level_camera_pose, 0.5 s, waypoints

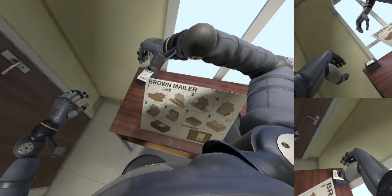R -7 256 357, -25 93 28, -61 -38 70, 24, tips 15 27 124, 21 66 125, 4 67 126, -13 67 122, -28 69 109. L -277 385 262, 37 53 76, -23 85 -48, 30, tips 15 -24 125, 21 -69 125, 4 -69 125, -12 -70 122, -28 -72 109. Base. Head -16 54. Camera 1406, 0 81 59, 100 0 0
R498564339475593528439462570024t500500500i500500500m500500500r500500500l500500500 L431596316537553576477585452030t500500500i500500500m500500500r500500500l500500500 B500500500 E500500

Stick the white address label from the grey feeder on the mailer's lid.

R498564339476593528439463570025m500500499 L431596315537553576477585452030t500500499 B507499363
